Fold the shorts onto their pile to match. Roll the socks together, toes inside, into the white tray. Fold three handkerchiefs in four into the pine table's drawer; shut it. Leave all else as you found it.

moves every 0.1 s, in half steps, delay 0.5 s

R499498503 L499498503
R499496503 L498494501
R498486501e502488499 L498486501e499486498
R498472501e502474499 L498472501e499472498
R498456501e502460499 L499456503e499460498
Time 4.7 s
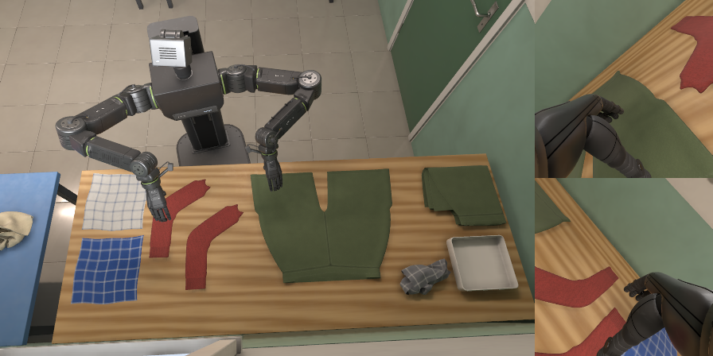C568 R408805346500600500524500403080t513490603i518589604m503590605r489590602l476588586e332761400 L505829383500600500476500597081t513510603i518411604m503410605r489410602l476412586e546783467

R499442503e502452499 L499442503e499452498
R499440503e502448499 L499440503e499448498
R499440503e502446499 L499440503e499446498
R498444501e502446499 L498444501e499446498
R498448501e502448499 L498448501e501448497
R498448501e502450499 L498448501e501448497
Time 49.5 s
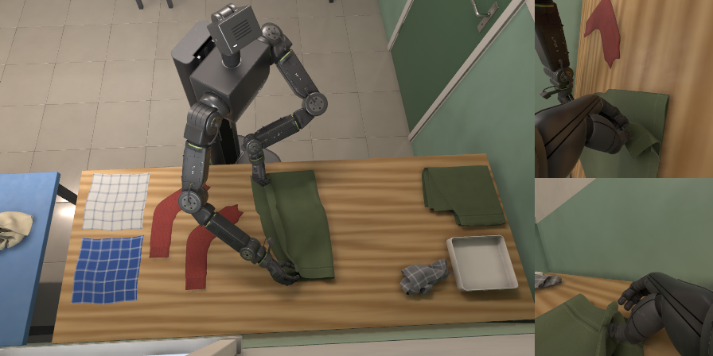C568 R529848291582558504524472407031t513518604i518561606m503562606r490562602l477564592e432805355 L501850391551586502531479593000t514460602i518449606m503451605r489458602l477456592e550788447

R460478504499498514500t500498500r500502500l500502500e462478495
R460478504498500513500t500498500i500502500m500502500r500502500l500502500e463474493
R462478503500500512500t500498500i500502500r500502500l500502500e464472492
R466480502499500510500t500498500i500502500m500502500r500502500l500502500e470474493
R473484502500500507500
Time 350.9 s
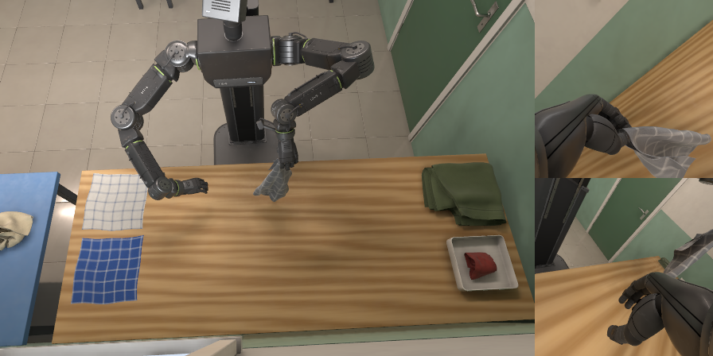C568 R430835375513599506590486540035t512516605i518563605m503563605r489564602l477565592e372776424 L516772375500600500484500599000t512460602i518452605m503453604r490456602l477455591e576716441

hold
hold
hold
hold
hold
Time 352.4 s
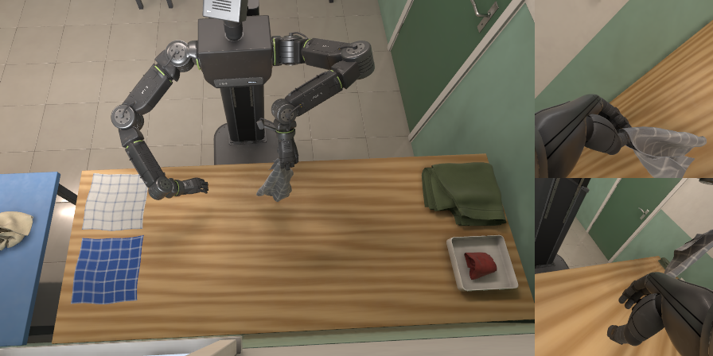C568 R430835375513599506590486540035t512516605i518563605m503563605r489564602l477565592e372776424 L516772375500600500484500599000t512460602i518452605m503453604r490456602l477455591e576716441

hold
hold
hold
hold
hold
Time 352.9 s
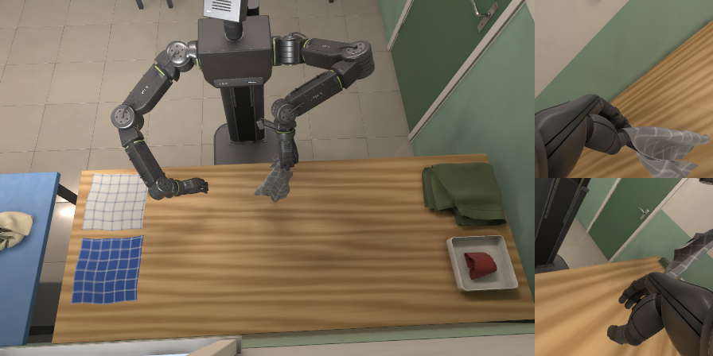C568 R430835375513599506590486540035t512516605i518563605m503563605r489564602l477565592e372776424 L516772375500600500484500599000t512460602i518452605m503453604r490456602l477455591e576716441

hold
hold
hold
hold
hold
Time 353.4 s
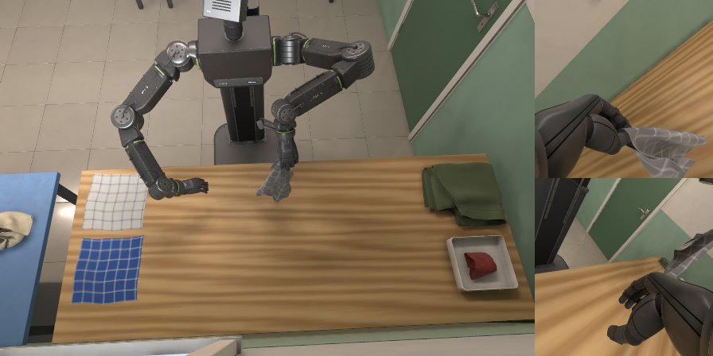C568 R430835375513599506590486540035t512516605i518563605m503563605r489564602l477565592e372776424 L516772375500600500484500599000t512460602i518452605m503453604r490456602l477455591e576716441

hold
hold
hold
hold
hold
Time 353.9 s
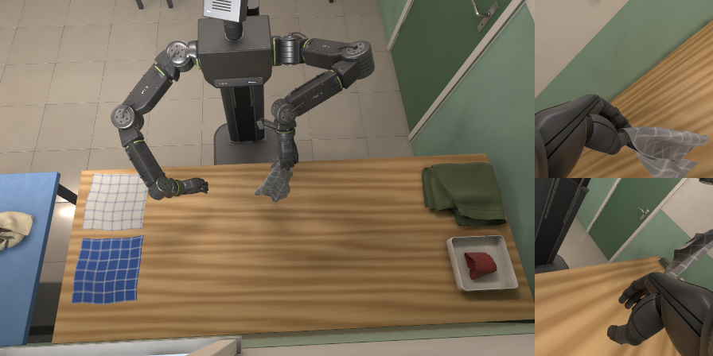C568 R430835375513599506590486540035t512516605i518563605m503563605r489564602l477565592e372776424 L516772375500600500484500599000t512460602i518452605m503453604r490456602l477455591e576716441

hold
hold
hold
hold
R507494503503506501500
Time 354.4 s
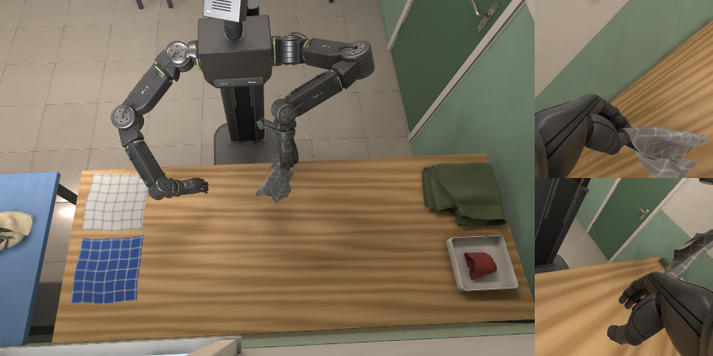C568 R430835375513599506590486540035t512516605i518563605m503563605r489564602l477565592e372776424 L516772375500600500484500599000t512460602i518452605m503453604r490456602l477455591e576716441

R512490504506512499500t500501500i500501501r500499500l500499500
R517484504509520499500i500499501m500499500
R519482505511524498500i500499500
R522480505513528499500
R525478506515528498500t500501500i500498500r500499500l500499500
R528478507517530497500i500499500m500499500
R529476505517532497500i500501500r500499500
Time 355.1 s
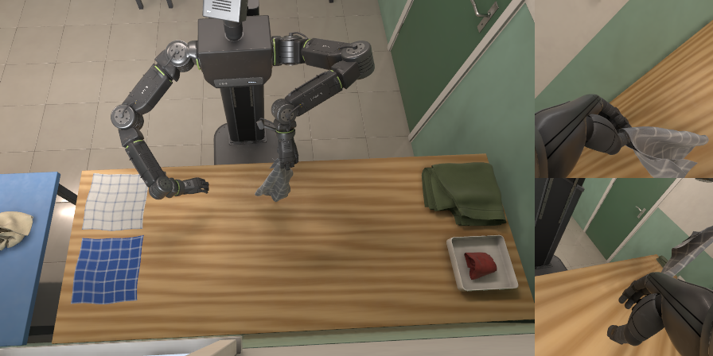C568 R432834376513599508592485535034t512516605i518564606m503563605r490563602l477565592e371775424 L516772375500600500484500599000t512460602i518452605m503453604r490456602l477455591e576716441

R530476507517534497500i500499500m500499500
R530474507517536497500t500501500r500499500l500499500
R530474507517536497500t500506499i500496500m500499500
R530474507518536498500t500501500i500499500m500499500r500499500l500499500e490486506
R530474507520536497500e492484502
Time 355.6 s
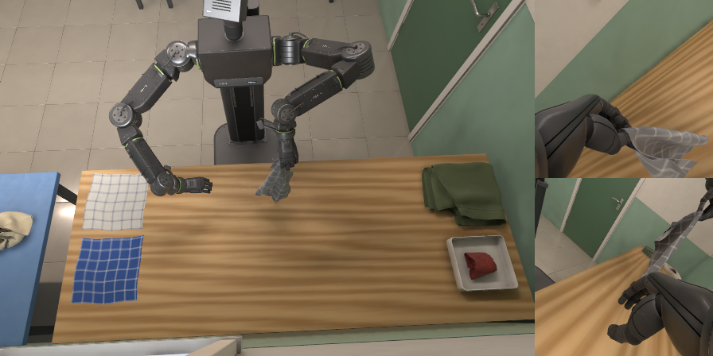C568 R437830377517597515597481513032t512517605i518561605m503562605r490562602l477564592e370775425 L516772375500600500484500599000t512460602i518452605m503453604r490456602l477455591e576716441

R531474509520538497500t500499500i500500499r500499500l500499500
R531474509517536497500i501500500m500499500
R531474509517536497500i500499500r500499500l500499500
R530474507517534497500t501505499i500498500
R530474507517534497500t500501500i500499500m500499500r500499500l500499500
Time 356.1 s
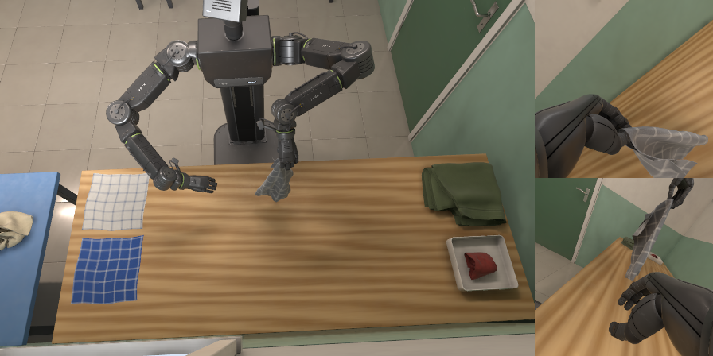C568 R443825378522595522597480487027t513520604i518559605m503561605r490561602l477563592e368773427 L516772375500600500484500599000t512460602i518452605m503453604r490456602l477455591e576716441

R529474508516532495500t500504500i500499500m500499500
R529476508516530492500t500498501i500501500
R527476509516530488500
R524476509517530485500
R522476510517528482500t500499500
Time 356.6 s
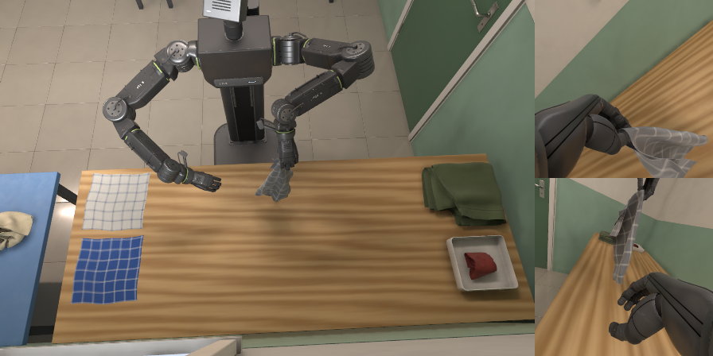C568 R449820379530591527590482460025t513521604i518558605m503560605r490560602l477562592e365770428 L516772375500600500484500599000t512460602i518452605m503453604r490456602l477455591e576716441

R523476511517528482500
R523476511517526482500
R523474511516526483500i500499500l500499500e495488503
R523472511513526483500e496480500
R523472511514524484500e494480501
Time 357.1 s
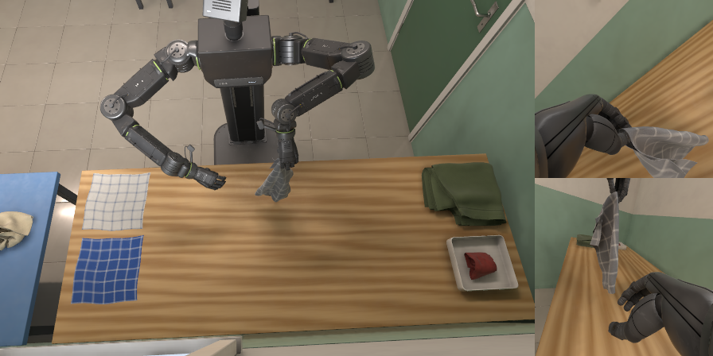C568 R456815381543585530577483438026t513520605i518559605m503559605r490559602l477561592e364768429 L516772375500600500484500599000t512460602i518452605m503453604r490456602l477455591e576716441

R523472511514524484500e500476496
R525472510514524484500t500501500i500501500r500499500e500476496
R525472510512524485500i500500501m500499500e502466492
R525472513512524485500e504464491
R526474515514522484500i500499500e501480494
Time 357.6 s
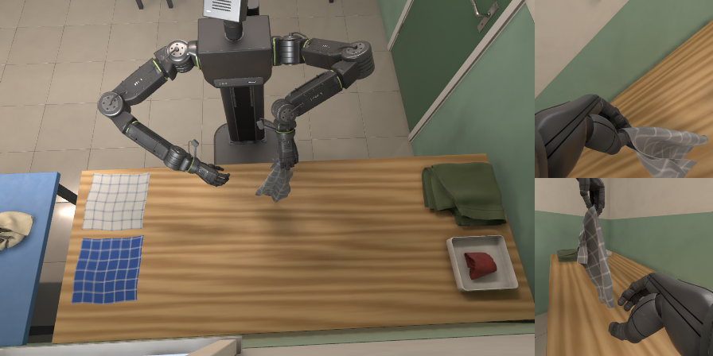C568 R461809382559575529561482423026t513520605i518558605m503559605r490559602l476560592e362766430 L516772375500600500484500599000t512460602i518452605m503453604r490456602l477455591e576716441

R527474516516522483500e500524504
R527476516516522483500e498558513
R525476513516526483500e499572517
R522478510516528483500e503574517
R524478509516528483500
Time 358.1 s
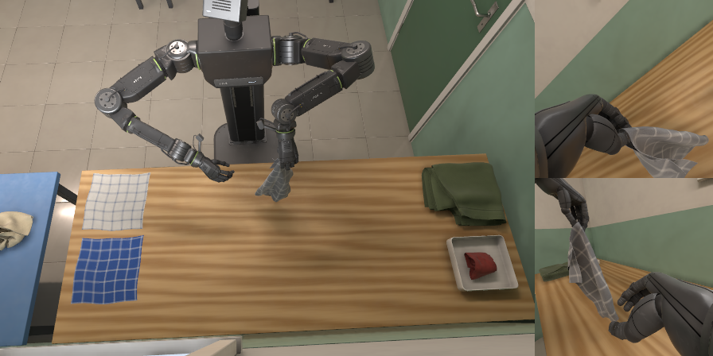C568 R466803384571566524544485412025t513521605i518558606m503558605r490558602l476560592e362760430 L516772375500600500484500599000t512460602i518452605m503453604r490456602l477455591e576716441

R524480509515528482500
R525482510516530481500
R524486509518532480500
R525488510520534478500t500501500l500499500
R527490509519536477500
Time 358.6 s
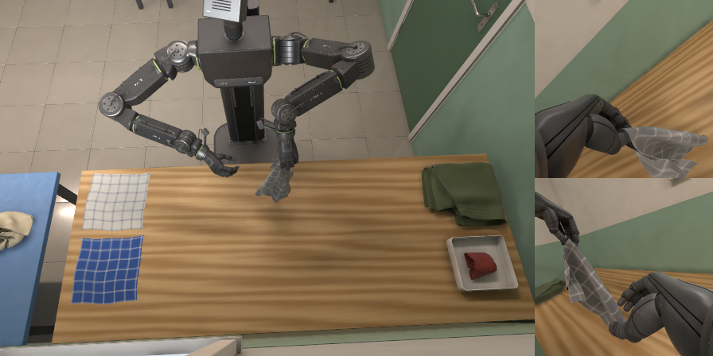C568 R472798386582554518527492404024t513521605i518558605m503558605r490558602l476560592e362769432 L516772375500600500484500599000t512460602i518452605m503453604r490456602l477455591e576716441

R527492509520536476500
R529494508520536476500
R529498508520534478500
R531500504514526484500e552554496
R533502503e545536489
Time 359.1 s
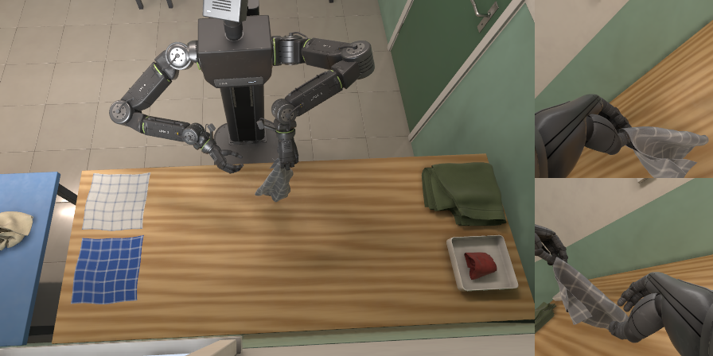C568 R477795388591541505505502400024t513521605i518558605m503558605r490558602l476560592e365783434 L516772375500600500484500599000t512460602i518452605m503453604r490456602l477455591e576716441

R535506500e540524485
R537508499e539520483
R538510497
R537510496
R536510497
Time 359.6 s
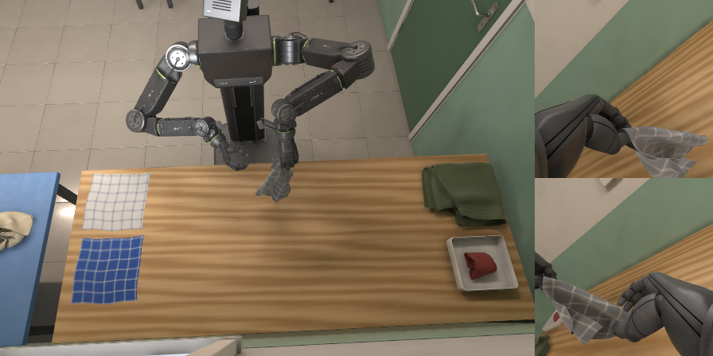C568 R483794388595528488483516403023t513522605i518558605m503558605r490558602l476559592e375798436 L516772375500600500484500599000t512460602i518452605m503453604r490456602l477455591e576716440

R531510497
R525510499
R520508497
R512504500
hold
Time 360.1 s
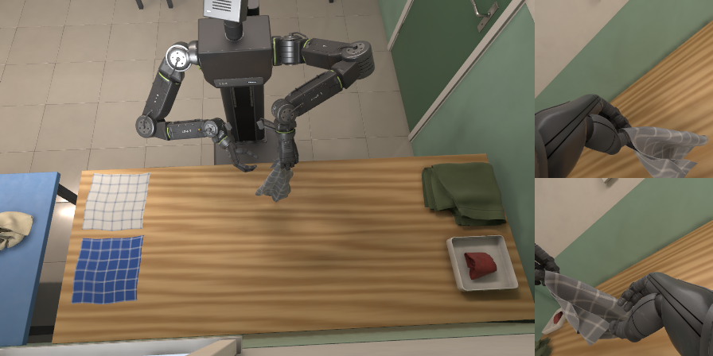C568 R491796387595527487482517403023t513522605i518558605m503558605r490558602l476559592e384803433 L516772375500600500484500599000t512460602i518452605m503453604r490456602l477455591e576716441

hold
hold
R506500501
R513502499
R522504498
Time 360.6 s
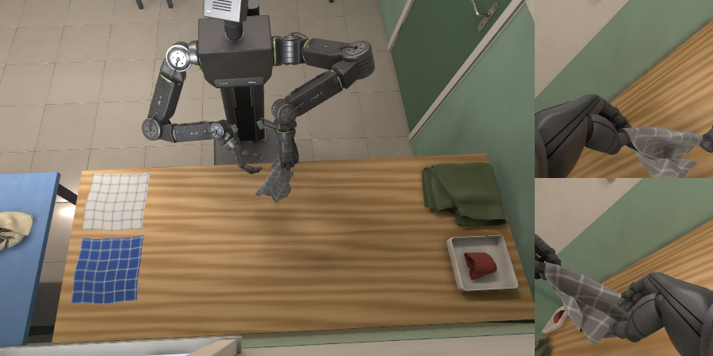C568 R496797386595527487482517403023t513522605i518558605m503558605r490558602l476559592e389806431 L517772375500600500484500599000t512460602i518452605m503453604r490456602l477455591e576716441

R527504498
R531504497e528504488
R531506497
R531506500
R529506498
R531506500
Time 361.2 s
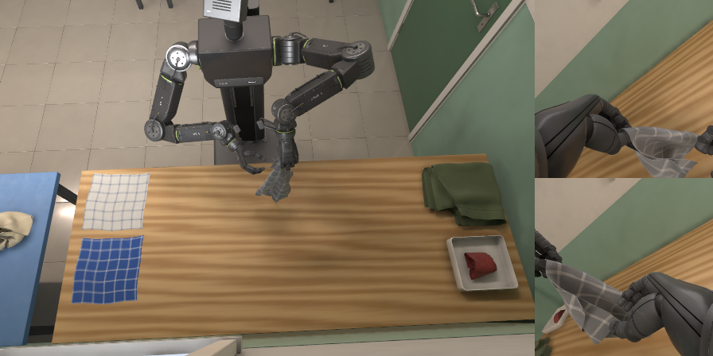C568 R499798386595527487482517403023t513522605i518558605m503558605r490558602l476559592e391807431 L516772375500600500484500599000t512460602i518452605m503453604r490456602l477455591e576716441

R531506500
R526506500
R520504502
R513502502
hold
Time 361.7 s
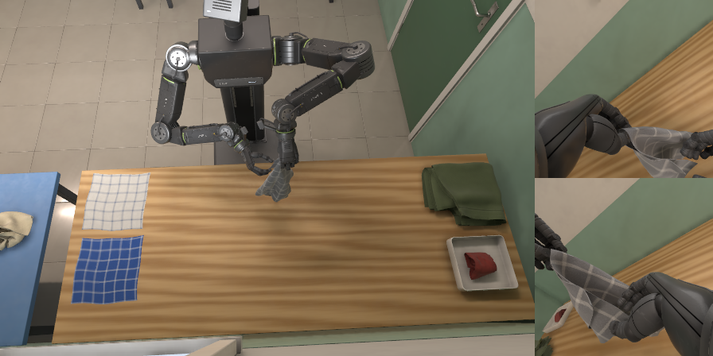C568 R505799385595527487482517403023t513522605i518558605m503558605r490558602l476559592e398808429 L517772375500600500484500599000t512460602i518452605m503453604r490456602l477455591e576716441

R501500502
hold
hold
Rt500502500r500497500l500498500
Rt500507498i500497499m500498499
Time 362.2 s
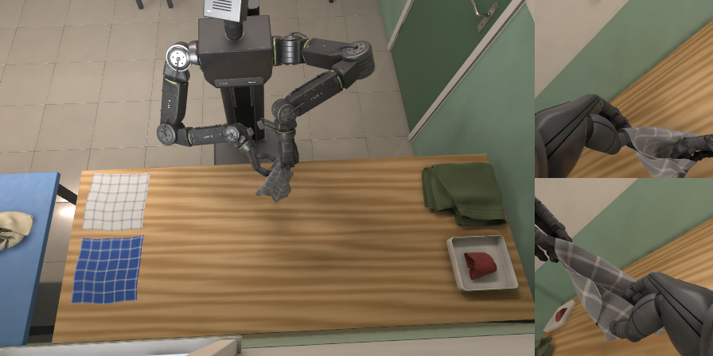C568 R510801385595527487482517403023t513522605i518558605m503558605r490558602l476559592e403810429 L517772375500600500484500599000t512460602i518452605m503453604r490456602l477455591e576716441

Rt500501500i500499500m500499500r500498500
Rt500506499i500497500m500498500
Rt500499501i500500501r500498500l501498500
Rm500500501
Rt500505499i500497499m500498500
Rt500501500i500498500m500499500l500499500
Rt500505499i500496499m500498499r500498500l500498500
Rt500499501i500500501m500498500
Rt500501500i500499500m500499500
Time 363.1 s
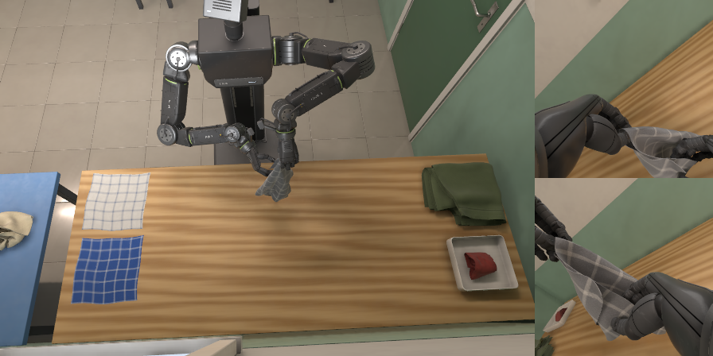C568 R510801385595527487482517403016t513526604i518556605m503556605r490555602l477557592e404810429 L517772375500600500484500599000t512460602i518452605m503453604r490456602l477455591e576716441

Rt500506498i500497499m500498499
Rt500501500i500496500m500496500r500498500l500498500
Rt500502500i500498500m500499500
Rt500505499i500497499m500499500l500498500
Rt500497501i499500500
Rt500501500i500498500m500499500r500498500l500497500
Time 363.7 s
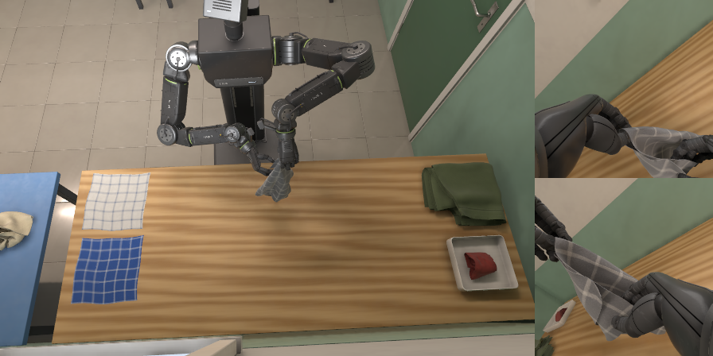C568 R510801385595527487482517403012t513529604i518553605m503553605r490552602l477554592e404810429 L517772375500600500484500599000t512460602i518452605m503453604r490456602l477455591e576716441

Rt500497501i500501501l500498500
Rt499500500m500501500r500496500l500496500
Rt500506498i500498499m500499500
Rt500499500i500499500r499500500l500500499
Rt501503499i500497499r500498500l500498500
Rt501507498i500496499m500498500l500499500
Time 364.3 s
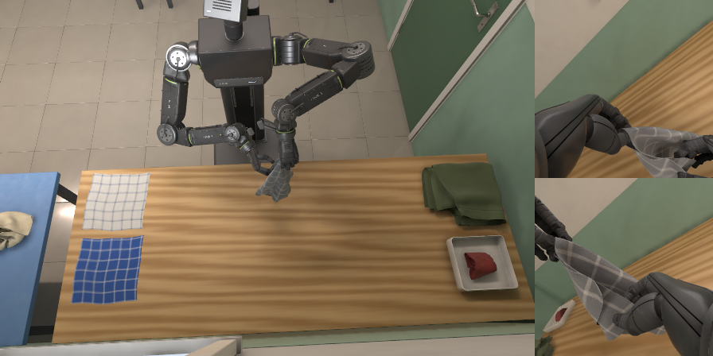C568 R510801385595527487482517403006t513532604i517549605m503551605r490550602l477551592e404810429 L517772375500600500484500599000t512460602i518452605m503453604r490456602l477455591e576716441

Rt501512496i500494498m500497499
Rl500499500
Rt501510496i499494498r500499500l500499500
Ri499493498m500498499
Rr500499500l500499500
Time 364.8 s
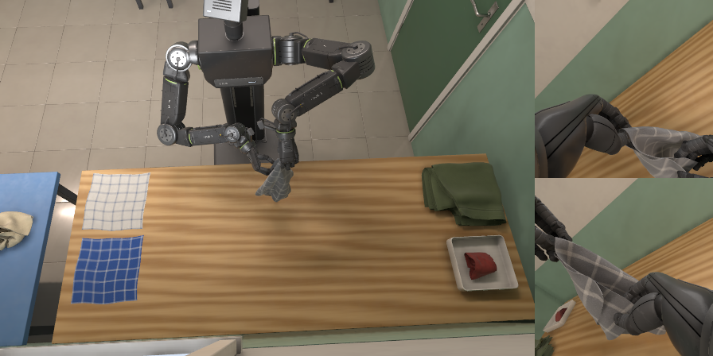C568 R510801385595527487482517403002t513534603i518547605m503550605r489546602l477548592e404810429 L517772375500600500484500599000t512460602i518452605m503453604r490456602l477455591e576716441

hold
Rt501510496r500499500l500499500
hold
hold
R485496498499496506500m500498500 L496500500500504500500
R471492492497492511500i500493497e465466477 L492502498500508500500
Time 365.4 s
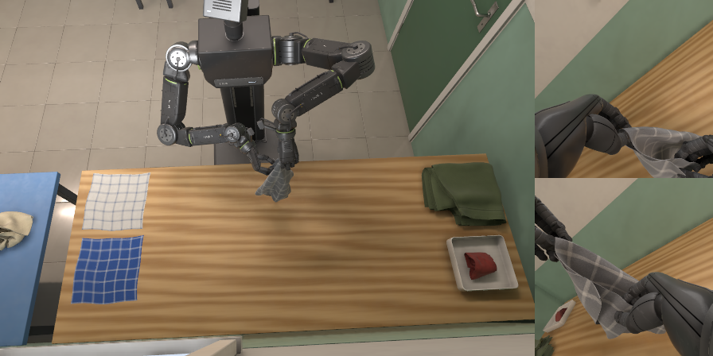C568 R510801385595527487482517403000t513536603i517547605m503548604r490544602l477546592e404810429 L517772375500600500484500599000t512460602i518452605m503453604r490456602l477455591e576716441

R456488485497488518500 L486504497500512500500
R448486480498486523500t501511496m500498499 L482506494500514500500
R441484477497484525500 L482506494500516500500
R439482477496484528500 L481508493498516501500
R436482476495482529500i499492497l500499500 L481508493498516501500
R436480476495482529500r500499500e439418481 L480508494500516500500
R438478475493484528500e445422487 L479508492499516498500
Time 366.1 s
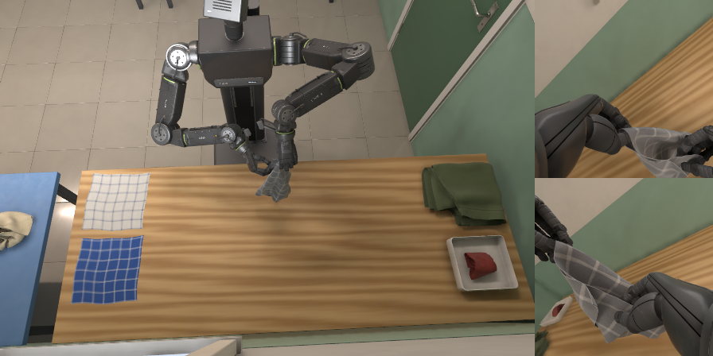C568 R506800383594534491485515402000t513536603i518547605m503547605r490543602l477545592e399806426 L515773374500600500489500599000t512460602i518452605m503453604r490456602l477455591e575717440

R439478474493486528500e453424489 L479508492497516499500
R441476473491486531500 L477510489496518500500
R441474473490486534500 L477512489494518501500
R440470471488486538500 L474512485494520501500
R440468471488488538500 L472512485494520501500
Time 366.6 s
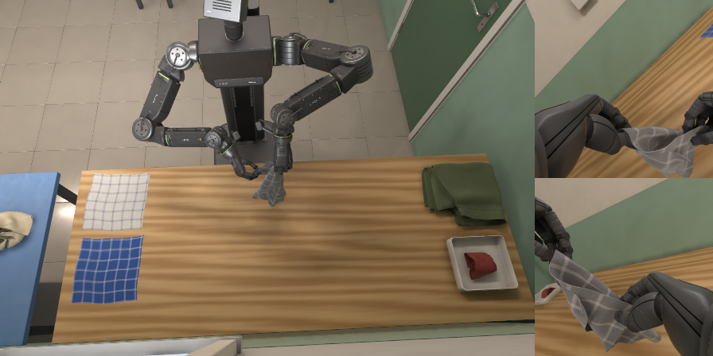C568 R493797378586552500495509401000t513537603i518548605m503547604r490543602l477544592e386791421 L511774372500600500501500600000t512460602i518452605m503453604r490456602l477455591e575718438

R439466470487488536500 L471512483494520501500
R439466470487488536500 L471514483494518501500
R442466470488488533500 L471514483495518503500
R445466473489488532500 L472514485495516503500
R449468475490490530500 L473512484495514503500e482506483
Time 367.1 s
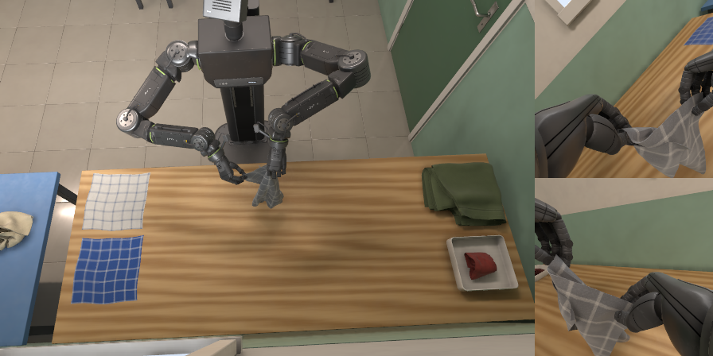C568 R480793372571571504504502400000t513537603i518548605m503547604r490542602l477544592e378776419 L506777369500600497514503599000t512460602i518453605m503453604r490456602l477455591e573720435

R456472478491492527500 L477512486496514500500e483506484
R462478481492494521500 L481508488496512500500
R470482486494494518500 L486506492
L491502496498506501500
L496500500498502501500
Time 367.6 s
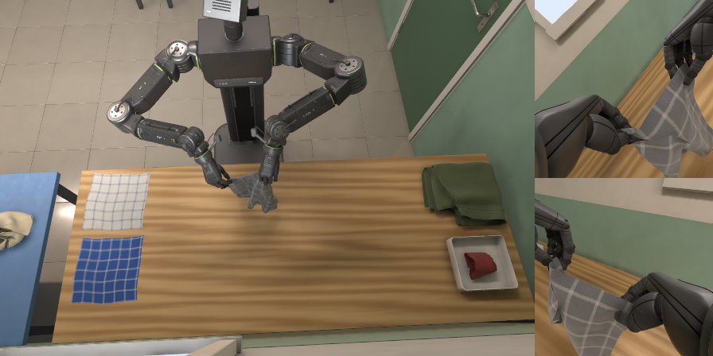C568 R467786365551586502513495401000t513537603i518548605m503547604r490542602l477544592e373765419 L500780365498600494527507596000t512460601i518453605m503453604r490456602l477455591e570723431

R498496501
R499498503498500501500
L501500502
hold
hold
